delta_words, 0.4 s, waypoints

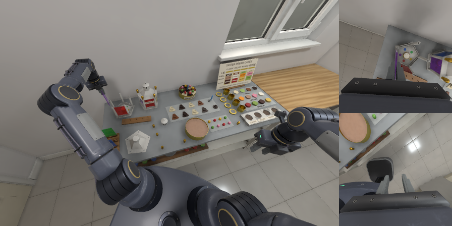R 379 473 171, 0 100 0, 97 0 -24, 35. L -470 541 603, -9 99 15, 87 1 50, 3. Base. Head 14 52. Camera 787, 0 79 62, 100 0 0

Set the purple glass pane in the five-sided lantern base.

R right 0 L right 6 down 76 away 3 tipaway 0 close 3 B500500500
